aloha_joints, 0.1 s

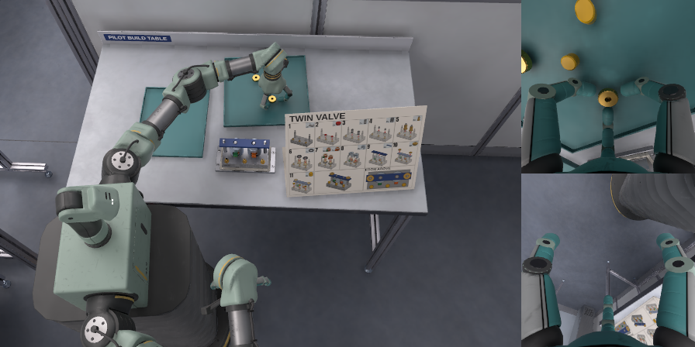R joints 105 37 -76 127 -111 125 139, 355 -140 185, 0 0 -100, 0 100 0, 142, tips 0 -82 147, 71 41 147, -71 41 147. L joints 70 63 -60 56 -144 117 -54, 494 609 7, 0 0 -100, 100 -9 0, 39, tips 0 28 133, 24 -13 133, -24 -14 133. Torso joints 333. Base. Camera 412 -413 1436, 1 45 -89, 100 -7 -2
[1.224, 1.103, -1.039, 0.981, -2.509, 2.047, -0.951, 0.28, 0.000, 0.028, 0.133, 0.024, -0.013, 0.133, -0.024, -0.014, 0.133, 1.824, 0.648, -1.334, 2.209, -1.938, 2.184, 2.427, 1.00, 0.000, -0.082, 0.147, 0.071, 0.041, 0.147, -0.071, 0.041, 0.147, 0.333, 0.000, 0.000, 0.000]

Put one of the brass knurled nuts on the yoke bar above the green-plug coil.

[1.225, 1.103, -1.039, 0.981, -2.509, 2.047, -0.950, 0.21, 0.000, 0.022, 0.133, 0.020, -0.012, 0.133, -0.020, -0.012, 0.133, 1.824, 0.648, -1.334, 2.209, -1.938, 2.184, 2.427, 1.00, 0.000, -0.082, 0.147, 0.071, 0.041, 0.147, -0.071, 0.041, 0.147, 0.333, 0.000, 0.000, 0.000]
